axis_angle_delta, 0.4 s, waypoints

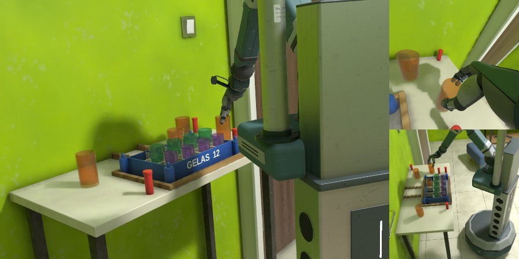R 649 89 92, 11 32 -94, 95 -32 0, 50, tips 16 15 124, 21 80 126, 4 80 125. Base. Camera -848 504 411, 96 -19 -22, -22 -97 -8

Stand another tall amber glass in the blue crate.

position: 0.0 0.0 2.0; rotation: 0.05 -0.35 0.93 0.6; gripper: 3.5; thumb: 0.1 1.3 -0.2; index: -0.1 -0.9 -0.1; middle: 0.0 -0.7 -0.1
base: 0.0 0.0 0.0
